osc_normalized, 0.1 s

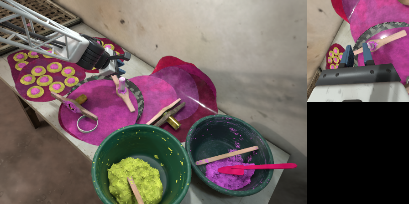R 921 68 189, 67 -16 -73, -57 -73 -36, 26. Camera 415 -435 857, 54 34 -77, 63 -77 10

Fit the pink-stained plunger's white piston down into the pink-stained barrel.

[-0.047, 0.013, -0.021, -0.096, -0.030, 0.037, -0.02]
